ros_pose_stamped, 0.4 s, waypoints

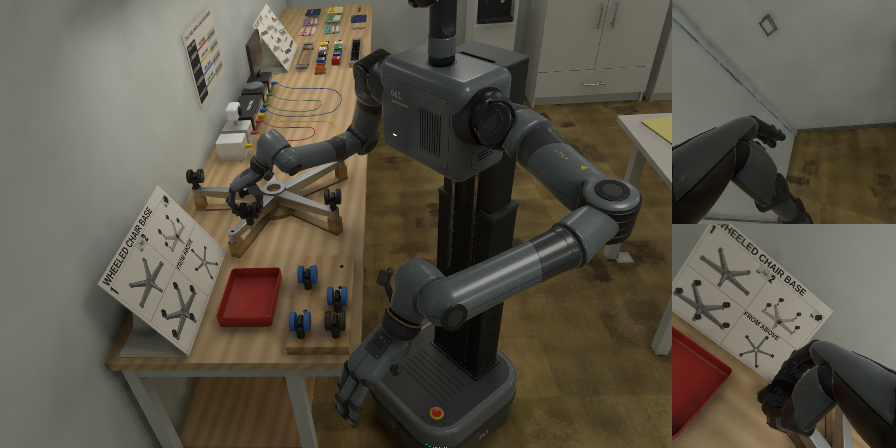R 445 -371 164, 0 2 -100, 77 -64 -1, 45, tips 16 16 124, 26 77 125, 6 77 125, -13 42 57. L 594 379 245, 0 0 -100, -100 0 0, 96, tips 17 13 122, 29 -106 123, 6 -107 125, -18 -107 121. Base. Camera 916 840 1032, -43 -68 -60, -80 59 -9
right_pose: {position: {x: 0.4454, y: -0.3711, z: 0.1638}, orientation: {x: -0.906, y: -0.423, z: -0.004, w: 0.007}}
right_gripper: {position: 0.0447}
right_thumb: {thumb_x: 0.0160, thumb_y: 0.0159, thumb_z: 0.1236}
right_index: {index_x: 0.0263, index_y: 0.0769, index_z: 0.1248}
right_middle: {middle_x: 0.0056, middle_y: 0.0773, middle_z: 0.1246}
right_ring: {ring_x: -0.0135, ring_y: 0.0419, ring_z: 0.0571}
left_pose: {position: {x: 0.5940, y: 0.3789, z: 0.2447}, orientation: {x: -0.707, y: 0.707, z: 0.000, w: 0.000}}
left_gripper: {position: 0.0960}
left_thumb: {thumb_x: 0.0169, thumb_y: 0.0126, thumb_z: 0.1220}
left_index: {index_x: 0.0291, index_y: -0.1060, index_z: 0.1235}
left_middle: {middle_x: 0.0056, middle_y: -0.1069, middle_z: 0.1246}
left_ring: {ring_x: -0.0180, ring_y: -0.1070, ring_z: 0.1210}
base: {forward: 0.0000, left: 0.0000, turn_left: 0.000}

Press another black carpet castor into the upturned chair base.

right_pose: {position: {x: 0.4704, y: -0.4358, z: 0.1538}, orientation: {x: -0.907, y: -0.422, z: -0.004, w: 0.003}}
right_gripper: {position: 0.0302}
right_thumb: {thumb_x: 0.0205, thumb_y: 0.0518, thumb_z: 0.1135}
right_index: {index_x: 0.0243, index_y: 0.0577, index_z: 0.1209}
right_middle: {middle_x: 0.0056, middle_y: 0.0595, middle_z: 0.1192}
right_ring: {ring_x: -0.0133, ring_y: 0.0416, ring_z: 0.0573}
left_pose: {position: {x: 0.5940, y: 0.3792, z: 0.2446}, orientation: {x: -0.707, y: 0.707, z: 0.000, w: 0.000}}
base: {forward: -0.0003, left: 0.0000, turn_left: 0.000}
